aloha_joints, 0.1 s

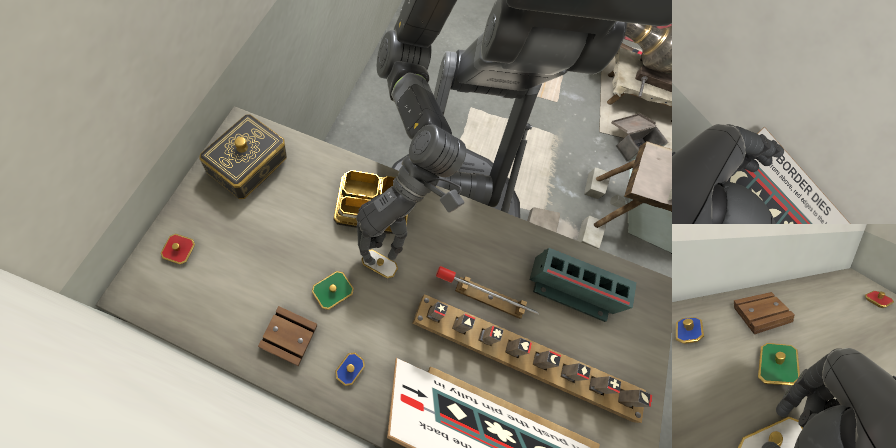R joints 3 13 -9 110 -19 -79 87, 465 -285 847, 42 18 -89, 39 -92 0, 13, tips 15 27 124, 16 67 125, 6 44 74, -10 40 66, -22 39 60. L joints 9 27 12 104 92 -47 34, 502 245 1104, 27 -96 2, -96 -27 -4, 96, tips 15 12 123, 21 -106 124, 4 -106 125, -13 -107 122, -28 -104 102. Torso joints 367. Base. Camera 735 -352 1580, -40 -3 -91, -14 99 3
[0.151, 0.464, 0.207, 1.824, 1.612, -0.816, 0.594, 1.00, 0.015, 0.012, 0.123, 0.021, -0.106, 0.124, 0.004, -0.106, 0.125, -0.013, -0.107, 0.122, -0.028, -0.104, 0.102, 0.053, 0.224, -0.161, 1.913, -0.335, -1.382, 1.525, 0.14, 0.015, 0.027, 0.124, 0.016, 0.067, 0.125, 0.006, 0.044, 0.074, -0.010, 0.040, 0.066, -0.022, 0.039, 0.060, 0.367, 0.000, 0.000, 0.000]

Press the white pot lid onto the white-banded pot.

[0.150, 0.464, 0.207, 1.824, 1.612, -0.816, 0.594, 1.00, 0.015, 0.012, 0.123, 0.021, -0.106, 0.124, 0.004, -0.106, 0.125, -0.013, -0.107, 0.122, -0.028, -0.104, 0.102, 0.037, 0.216, -0.164, 1.869, -0.350, -1.328, 1.548, 0.15, 0.015, 0.026, 0.124, 0.015, 0.066, 0.126, 0.006, 0.044, 0.075, -0.010, 0.041, 0.066, -0.021, 0.039, 0.060, 0.367, 0.000, 0.000, 0.000]
